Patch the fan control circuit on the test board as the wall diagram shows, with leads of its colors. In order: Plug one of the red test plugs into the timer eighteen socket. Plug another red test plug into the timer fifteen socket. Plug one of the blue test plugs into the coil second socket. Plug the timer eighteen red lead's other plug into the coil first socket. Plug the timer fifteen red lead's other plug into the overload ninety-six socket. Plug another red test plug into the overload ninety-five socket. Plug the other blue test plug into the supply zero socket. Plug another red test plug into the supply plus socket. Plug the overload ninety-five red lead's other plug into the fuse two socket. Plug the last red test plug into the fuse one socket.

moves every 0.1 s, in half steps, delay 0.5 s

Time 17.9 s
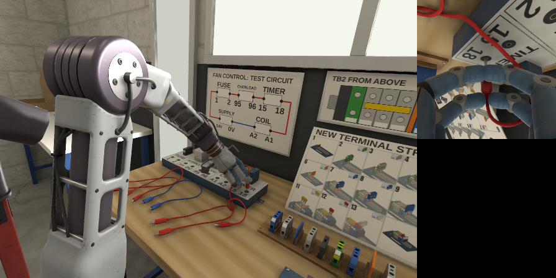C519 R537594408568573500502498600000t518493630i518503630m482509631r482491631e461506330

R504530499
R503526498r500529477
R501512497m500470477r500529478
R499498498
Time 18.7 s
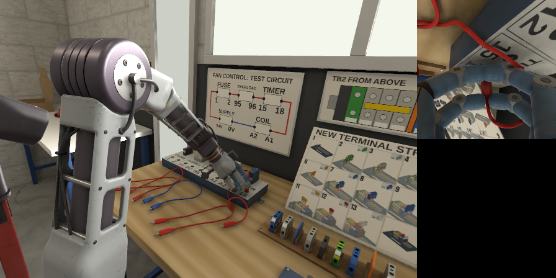C519 R537598408569572501502497600000t518493630i518503630m482510629r482491629e462507332

R500498500i500472475
Rt500511491i500482484m500479484r500520484
R497498499t500494498i500505496m500500495r500500495
R489492498t500482500i500522500m500515499r500484499
R477484494499500503500t500481502i500523502m500519500r500480501
R456476484501496512500
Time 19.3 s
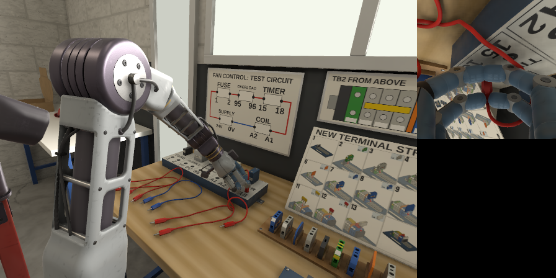C519 R537597408568573500502498600000t518493630i518503630m482509631r482492631e462507331

R439472473499492524500t500495501m500508501r500492501
R431472462498488540500m500504500
R431478455496484551500m500500501
R435482452496482558500i500501500
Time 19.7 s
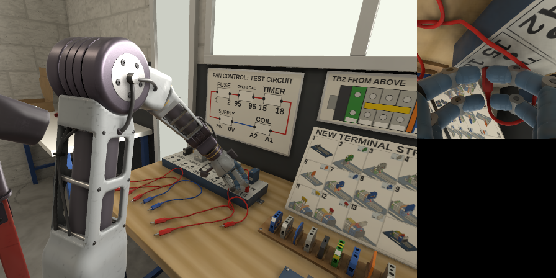C519 R535596408568573500502498600015t518482629i518513629m482515629r482485628e462507331

R437486453494482559500
R442490452491482562500m500499500
R443494451488480561500
R447496453486480562500
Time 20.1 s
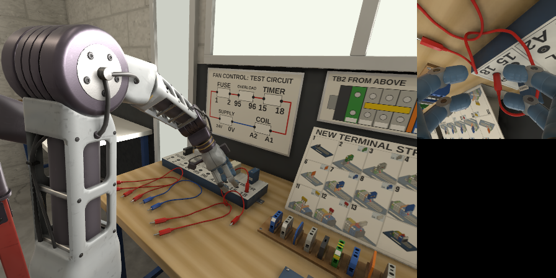C519 R522591402552585503496499600036t518473631i518526631m482528630r482473630e457505320

R450500454485480560500
R455504453482480560500
R457510454481480561500
R461516456478480560500
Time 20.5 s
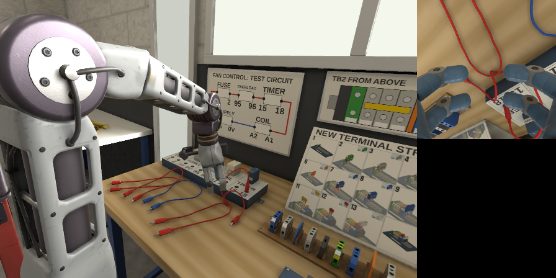C519 R508589392512599503484499599037t518473631i518526631m482527631r482473630e454505311

R463520460475480560500
R469526465475482553500
R477532472478484543500
R486532483487490528500
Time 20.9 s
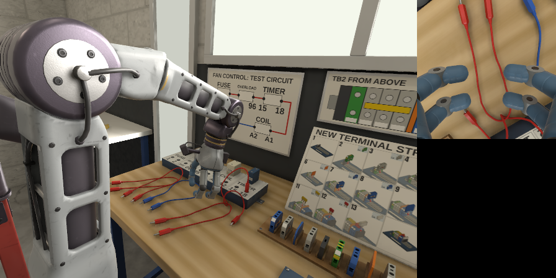C519 R496589382471595491470499595037t518473631i518526631m482527631r482473630e457505315

R492528491493496514500
R498516497
hold
hold
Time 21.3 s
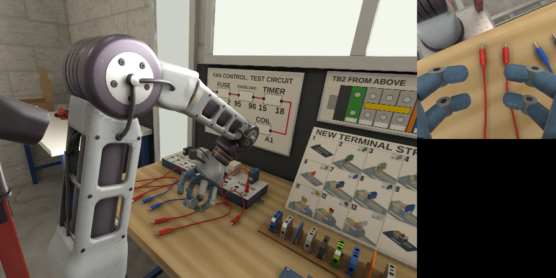C519 R488593374439574472457500590037t518473631i518526631m482527631r482473630e467506326

hold
R491510497t500504500i500496500m500496500r500503501
R482520491t500505500i500495500m500495500r500505501
R468532485500498500500i500495500m500495500r500505500
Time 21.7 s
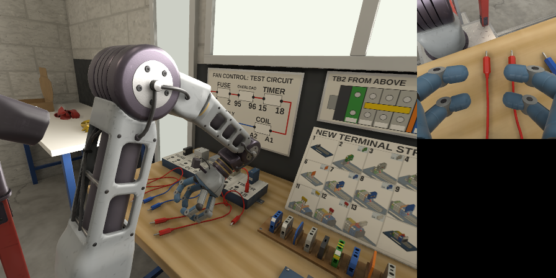C519 R487597372433567466455500589037t518473631i518526631m482527631r482473630e473508332

R461538481t500503500i500495500m500495500r500505500
R462538482499498498500i500495500m500495500r500505500
R470534484t500502500i500495500m500495500r500505500
R481528489t500503500i500495500m500495500r500505500
R489518495t500504500i500495500m500495500r500505500
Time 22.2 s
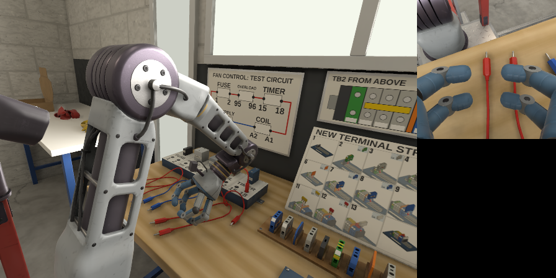C519 R484600371434567466455500589029t518477631i518523631m482523631r482476631e473508332

R496508498t500504500i500495500m500495500r500505500
R500504500t500504500i500495500m500495500r500505500
Rt500504500i500495500m500495500r500505500
Rt500504500i500495500m500495500r500505500
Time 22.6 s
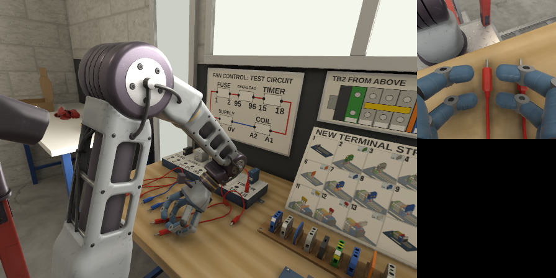C519 R477607367434567465454501589021t518480631i518517631m482517631r482482631e471508332

Rt500504499i500495499m500495500r500505500
Rt500505499i500495499m500500501r500500501
Rt500505500i500496500m500501500r500499500
Rt500504500
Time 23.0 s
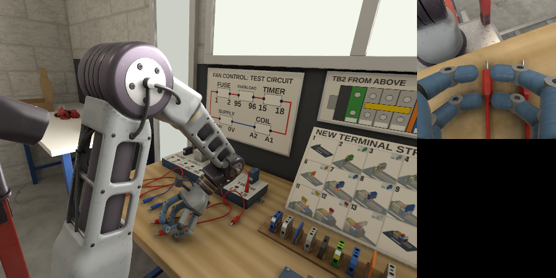C519 R476609367434567465454500589010t518485631i518511631m482512630r482487630e470508332

Rt500504500
Rt500501499i500498499m500499500r500502500
Rt500501498i500496497m500497499r500503499
Rt500502498m500496499r500504499
